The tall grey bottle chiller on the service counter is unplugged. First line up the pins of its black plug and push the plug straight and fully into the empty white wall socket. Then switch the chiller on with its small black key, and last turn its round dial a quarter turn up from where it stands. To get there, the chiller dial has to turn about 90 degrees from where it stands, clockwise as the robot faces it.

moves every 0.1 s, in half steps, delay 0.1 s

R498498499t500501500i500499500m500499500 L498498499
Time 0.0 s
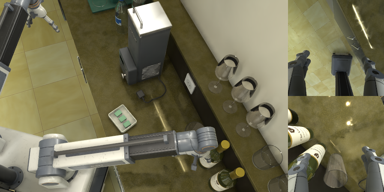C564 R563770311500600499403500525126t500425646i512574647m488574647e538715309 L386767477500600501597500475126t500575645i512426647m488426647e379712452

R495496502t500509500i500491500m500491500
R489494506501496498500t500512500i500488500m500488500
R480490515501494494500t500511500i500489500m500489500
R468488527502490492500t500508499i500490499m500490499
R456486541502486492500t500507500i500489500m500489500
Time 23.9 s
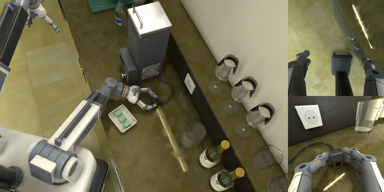C564 R528808393593534484482503402031t500476645i512523646m488525646e462778380 L386768477500600500597500475126t500575645i512426647m488426647e379712452

Rt500504499i500497499m500497499
Rt500499500i500501500m500501500
Rt500498500i500502500m500502500
Rt500497500i500503500m500504500
Rt500496500i500503500m500505500
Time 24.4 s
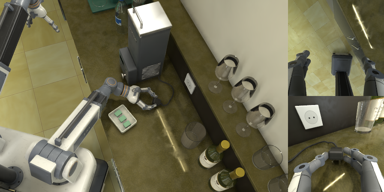C564 R528808393593534484482503402037t500473646i512526646m488527646e462778380 L386768477500600500597500475126t500575645i512426647m488426647e379712452

Rt500489500i500510500m500509500
Rt500488499i500511500
Rt500492499i500510500
Rt500498500i500503500
hold
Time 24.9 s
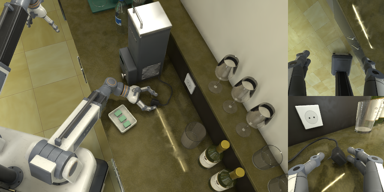C564 R528808393593534484482503402058t500462645i512538646m488536646e462778380 L386768477500600500597500475126t500575645i512426647m488426647e379712452

hold
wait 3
R496492498
R494486499503500499500
R490478498504502500500
R488472497507506503500
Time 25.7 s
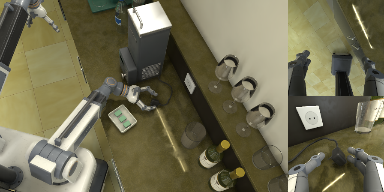C564 R527805393593534484482504402056t500463646i512537646m488536646e461776380 L386768477500600500597500475126t500575645i512426647m488426647e379712452

R486468496516510508500
R486466496525516512500
R488466492534524516500
R491468491542530519500
R494472493546536524500
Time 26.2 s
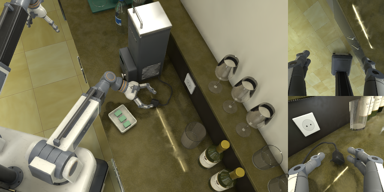C564 R524798392586547480467522408056t500463646i512537646m488536646e463762381 L386768477500600500597500475126t500575645i512426647m488426647e379712452

R496474494546540524500
R501476494544542523500
R503478495543544522500
R507480494540546523500
R509482495538548522500
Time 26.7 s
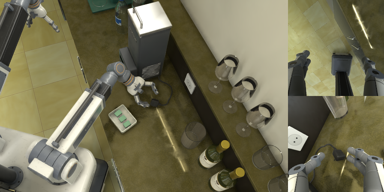C564 R524793390564573476431542442056t500463646i512537646m488536646e474746382 L386768477500600500597500475126t500575645i512426647m488426647e379712452

R509484495536552521500
R511486496534554522500
R512488497531556523500
R514490498529558522500
R516492499526562521500
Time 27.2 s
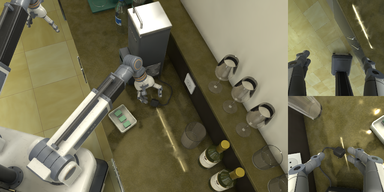C564 R527791390532592478406534502056t500463646i512537646m488536646e491736383 L386768477500600500597500475126t500575645i512426647m488426647e379712452

R516492499524564520500
R518494500521564521500
R518496500518566519500
R518498500513568519500
R517500501510570520500
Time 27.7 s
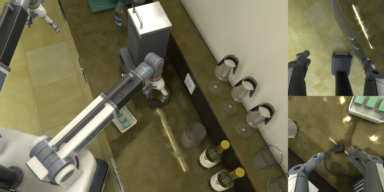C564 R531790390503599484421512560056t500463646i512537646m488536646e510732382 L386768477500600500597500475126t500575645i512426647m488426647e379712452

R519502502509570519500
R517502501507570519500
R515502500502568519500
R514504502500566520500
R512506503497558516500
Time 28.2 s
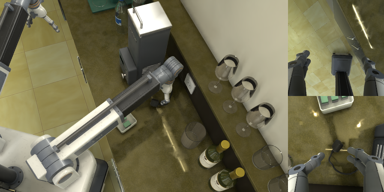C564 R534791391481598493465500594056t500463646i512537646m488536646e528734379 L386768477500600500597500475126t500575645i512426647m488426647e379712452

R510504502497546512500
R504500500498532510500
R503500499499520506500
hold
R500498500500502500500
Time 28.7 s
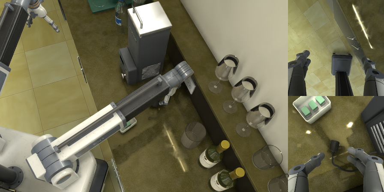C564 R536793392470596499497500600056t500463646i512537646m488536646e533736377 L386768477500600500597500475126t500575645i512426647m488426647e379712452

R498496499
hold
hold
hold
R500496496500508500500t500502500i500499500m500499500
R499496493500516500500t500506499i500496500m500496500
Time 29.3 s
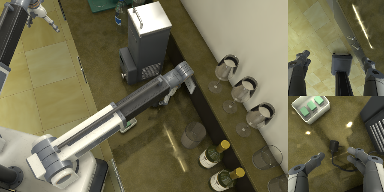C564 R536793392470596500501500600055t500463646i512536646m488535646e534736377 L386768477500600500597500474126t500575645i512426647m488426647e379712452

R497494488500530500500t500502500i500499500m500499500
R496494485502544501500t500506499i500495500m500495500
R496494480501556503500t500499500i500499500m500501500
R494496480502564505500m500501500
R491498481502566505500
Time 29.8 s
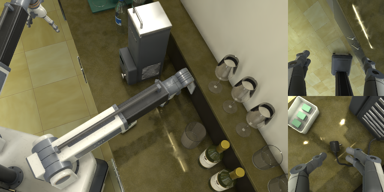C564 R535792388472595515546500589050t500466645i512533646m488534646e532736367 L386768477500600500597500475126t500575645i512426647m488426647e379712452

R491500481503568508500m500501500
R491504481502568510500
R492506483504566511500
R491508487503566512500
R490510489504566515500
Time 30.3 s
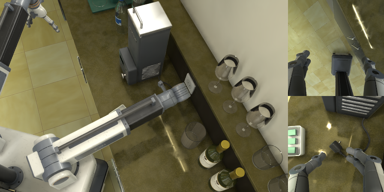C564 R534794385477592533588505547051t500466645i512534646m488534646e526739354 L386768477500600500597500475126t500575645i512426647m488426647e379712452

R490512489505564518500
R491512491507564519500
R491514496507562519500
R492516498507558519500
R494516504506548516500
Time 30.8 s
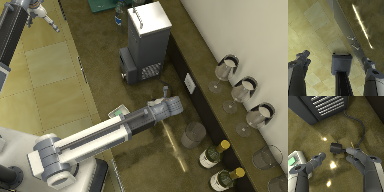C564 R532798384485587548598518499051t500466645i512534646m488534646e518745344 L386768477500600500597500475126t500575645i512426647m488426647e379712452

R495518506505536513500
R495520511503520508500
R496522514501508503500
R496520514
R495516511
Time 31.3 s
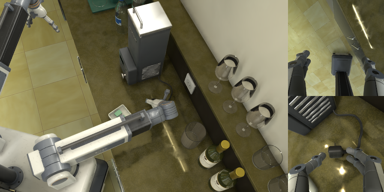C564 R531804388488585552595525482051t500466645i512534646m488534646e516750344 L386768477500600501597500474126t500575645i512426647m488426647e379712452

R497512507500500500500
R496506503
hold
R498498499
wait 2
Rt500504500i500496500m500496500
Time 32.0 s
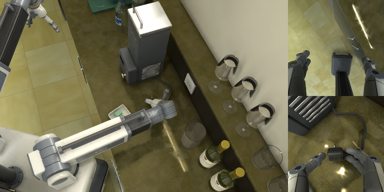C564 R531806389488585552595525482048t500467645i512532646m488533646e515752345 L386768477500600500597500475126t500575645i512426647m488426647e379712452

Rm500495500
Rt500504500i500495500
Rt500504500i500495500m500495500
Rt500504500i500495500m500495500
Rt500504500i500495500m500495500
Rt500499500i500496500m500495500
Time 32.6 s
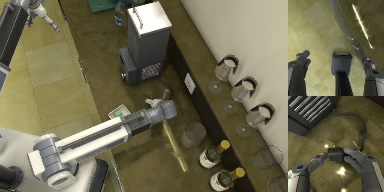C564 R531806389488585552595525482038t500471645i512526646m488527647e515752345 L386768477500600501597500475126t500575645i512426647m488426647e379712452

Ri500495500m500499500
Rt500509498i500495499m500495499
Rt500519495i500490497m500489497
Rt500527491i500485495m500483494
Rt500524491i500484494m500482494
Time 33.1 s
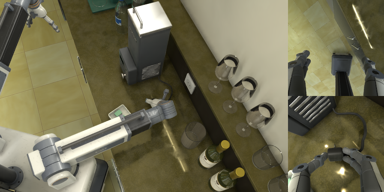C564 R531806389488585552595525482034t500473645i512524646m488525646e515752345 L386768477500600501597500475126t500575645i512426647m488426647e379712452

Rt500524491i500482494m500481494
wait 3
R499496497
R499490497
R498484495502504501500
R496478494503510504500
R496474494506518507500
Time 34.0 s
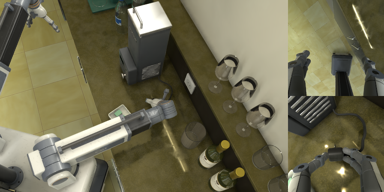C564 R531804388488584553595526480034t500474645i512524646m488525646e515750344 L386768477500600500597500475126t500575645i512426647m488426647e379712452

R498472495508530511500
R501472498514540513500
R507478503518550517500
R515486507522556519500
R521492512526556519500
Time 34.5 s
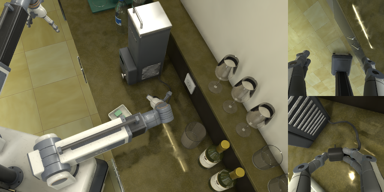C564 R532798389500575566576543451034t500474645i512524646m488525646e509750338 L386768477500600500597500475126t500575645i512426647m488426647e379712452

R526496514529554518500
R530500516530552516500
R533502515531548514500
R534500518533544513500
R534500518534542512500
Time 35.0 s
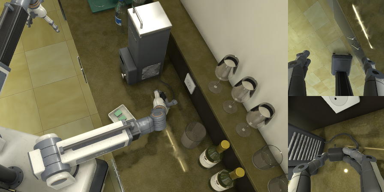C564 R540798394521559578545565439034t500474645i512524646m488525646e504759335 L386768477500600501597500475126t500575645i512426647m488426647e379712452

R532500517535542510500
R533498515537540511500
R533494515538536509500
R531492514539534507500
R529488514540532508500
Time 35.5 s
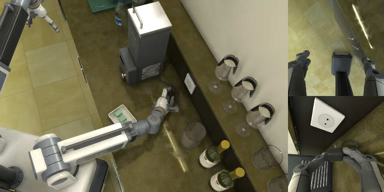C564 R551797399547532582515589456034t500474645i512524646m488525646e500770338 L386768477500600501597500475126t500575645i512426647m488426647e379712452

R528484511543530507500
R526480510543528507500
R525478507541526506500
R520476505537522506500
R514478502531518505500
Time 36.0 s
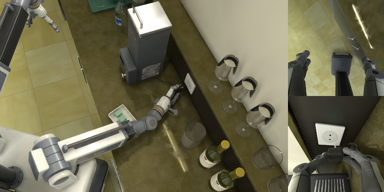C564 R558793402565508576502599489034t500474645i512524646m488525646e498778343 L386768477500600501597500475126t500575645i512426647m488426647e379712452

R510480502522512504500
R507484499515508500500
hold
R501494498503502499500
hold
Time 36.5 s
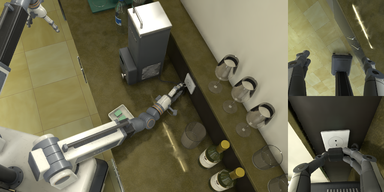C564 R559790402569500572500600500034t500474645i512524646m488525646e497780345 L386768477500600500597500475126t500575645i512426647m488426647e379712452

R498496499
hold
R500498500500502500500
R504498500
R506498501499504502500
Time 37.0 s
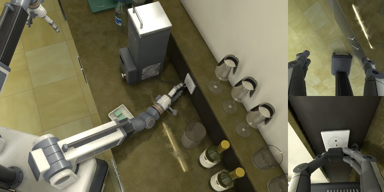C564 R560791403570500572500600500034t500474645i512524646m488525646e497780346 L386768477500600500597500475126t500575645i512426647m488426647e379712452

R509500500501506503500
R511500501
R513498501500502500500
R513496501
R510496502
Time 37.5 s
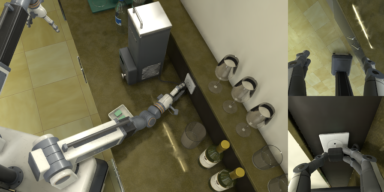C564 R563791403572501570498600500034t500474645i512524646m488525646e499780348 L386768477500600500597500475126t500575645i512426647m488426647e379712452

R508496502
R508496502
R508496502
hold
hold
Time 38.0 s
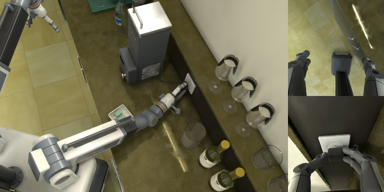C564 R565791404572501570498600500034t500474645i512524646m488525646e501780348 L386768477500600500597500475126t500575645i512426647m488426647e379712452

hold
R504496502
R507496503
R512496503
R514498504
R515498505
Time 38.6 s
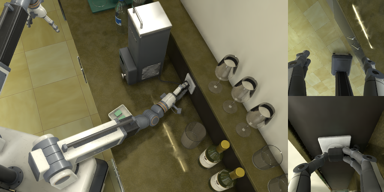C564 R567791404572501570498600500034t500474645i512524646m488525646e503780349 L386768477500600501597500474126t500575645i512426647m488426647e379712452

R515496505
R515498505
R513498506
hold
hold
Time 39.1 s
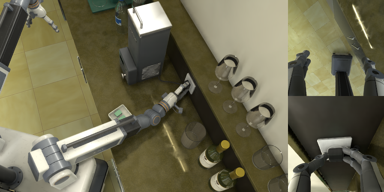C564 R568791405572502570498600500034t500474645i512524646m488525646e504780350 L385767477500600501597500475126t500575645i512426647m488426647e379712452

R515498505
R517498506
R517498506
hold
R509498504
R502498501
R498498499 L501498498
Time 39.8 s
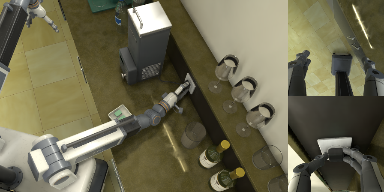C564 R568791405572502570498600500034t500474645i512525646m488525646e504780349 L386767477500600501597500475126t500575645i512426647m488426647e379712453

R495498497
R495498497
hold
L498498499
hold
R495498497500500500500t500518494i500486496m500486496 L501498498t500496500i500504500m500504500
R496498498t500506499i500495499m500495499 L505500494503502499500t500488500i500512500m500512500
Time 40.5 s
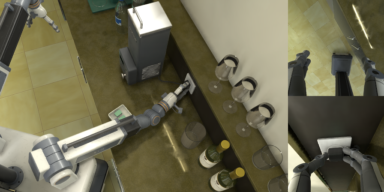C564 R567791405572501570498600500034t500474645i512525646m488525646e503780349 L386768477500600500597500475126t500574646i512427647m488427647e379712452

Rt500499500i500501500m500501500 L515504492504504495500t500488500i500512500m500512500
R498498499t500498500i500502500m500502500 L529510485510508493500t500490500i500511500m500511500
Rt500497500i500503500m500503500 L545516479513512491500t500493500i500511500m500511500
Rt500497500i500504500m500504500 L563524470518516486500t500494500i500511500m500511500
R500496500t500493500i500508500m500508500 L574528464521518483500t500494500i500511500m500511500
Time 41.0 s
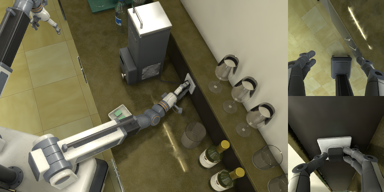C564 R567791405572501570498600500040t500470645i512527646m488527646e503780349 L394771473505600508595497468100t500560646i512443647m488443647e383716443

Rt500494500 L582532461524520482500t500494500i500511500m500511500
R497498496 L585532460524520482500t500493500i500511500m500511500
R492498494m500504500 L585532460524520482500t500492500i500511500m500511500
R485496493 L585534460525522481500t500492500i500512500m500512500
R477496492m500501500 L584534462526522481500t500491500i500512500m500512500
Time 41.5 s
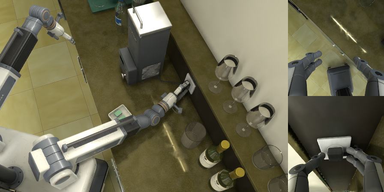C564 R567791404572502570498600500053t500464645i512534646m488535646e502780349 L416780464523594526586492450074t500550646i512459647m488459647e392728424

R472496489 L584534462525520481500t500491500i500506500m500506500
R468490487 L586534463525520481500t500491500i500505500m500505500
R468484487 L584534462525522481500t500490500i500504500m500504500
R470480488 L584534462524522482500t500496500i500501500m500501500
R474478490 L583534464524520482500t500494499i500507499m500507499
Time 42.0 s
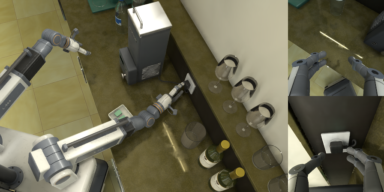C564 R559789402572502570498600500054t500464645i512534646m488535646e495778346 L442790454546579540572493431049t500536646i512470647m488470647e400742408

R482480492 L579534468523520484500i500501500m500501500
R487484494 L573534472521518483500i500501500m500501500
L566532476518516484500t500492499i500505499m500505499
L560530480517514488500t500497500i500499500m500499500
L549526485513512491500
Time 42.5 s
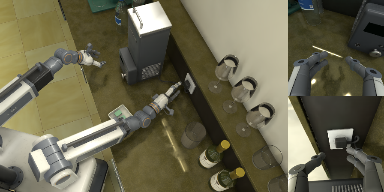C564 R556786400572502570498600500054t500464645i512534646m488535646e492775345 L460798448561566544560497420039t500530645i512473646m488473646e408757401

L536520490511510492500
L523514493507506494500
L515508496504504495500
hold
L501498498
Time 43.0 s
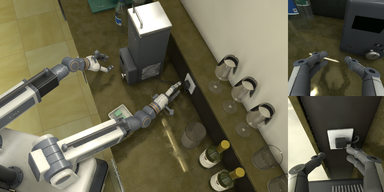C564 R556786400572501570498600500054t500464645i512534646m488535646e492775345 L469803446567559545555500417041t500530645i512471647m488471647e411762400

hold
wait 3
L496496498
L496494498
hold
hold
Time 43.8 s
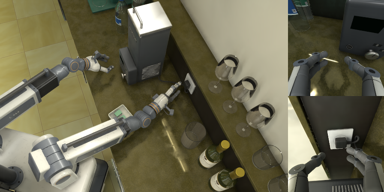C564 R556786400572501570498600500054t500464645i512534646m488535646e492775345 L468802446567559545555500416041t500530645i512471647m488471647e410762400

hold
L505498503
L514500504
L525504507
L533506511
L531504510
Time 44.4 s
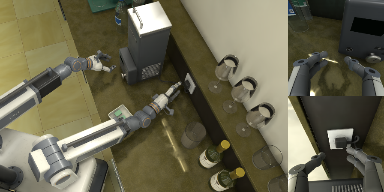C564 R556786400572501570498600500054t500464645i512534646m488535646e492775345 L473804447567559545555500416041t500530645i512471647m488471647e415763402

L523500507
L515498505
L511496505
L505496503
hold
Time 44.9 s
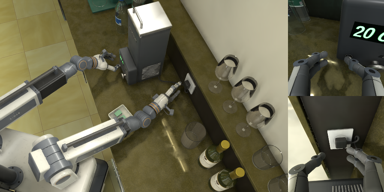C564 R556786400572501570498600500054t500464645i512534646m488535646e492775345 L477804449567559544555500416041t500529645i512471647m488471647e419764404

L495496497
L485494493t500501501
L475492484495500496500
L466490473490502493500
L470488464481506489500
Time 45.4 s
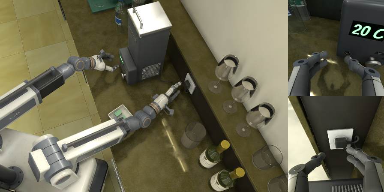C564 R556786400572501570498600500054t500464645i512534646m488535646e492775345 L473803446569559542554496416042t500530646i512471647m488471647e414763401

L482486458475508484500
L490486456472508480500
L493488455470510479500
L501490461468510478500
L509496467468510478500
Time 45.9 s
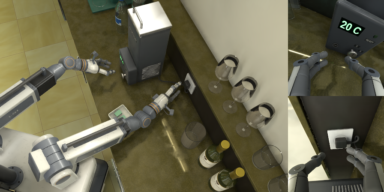C564 R556786400572501570498600500054t500464645i512534646m488535646e492775345 L471800434582553520543463418042t500530646i512471647m488471647e406763402

L519502469467510480500
L522504471467510480500
L525504474470508479500
L524504478472508480500
L517504482476508485500
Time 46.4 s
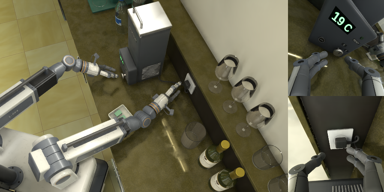C564 R556786400572501570498600500054t500464645i512534646m488535646e492775345 L477801427591542501530437428042t500530646i512471647m488471647e407770406

L510500487485506491500
L503500493492502494500
L502498496
L498498499500500500500
hold
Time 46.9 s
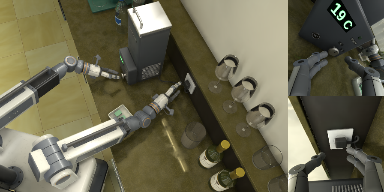C564 R556786400572501570498600500054t500464645i512534646m488535646e492775345 L479802425593537496525430433042t500530646i512471647m488471647e407773408

hold
L503498499t500498500i500501500m500501500
L508500502t500495498i500503499m500503499
L514504504t500499500i500501500m500501500
L519506507t500499500i500501500m500501500
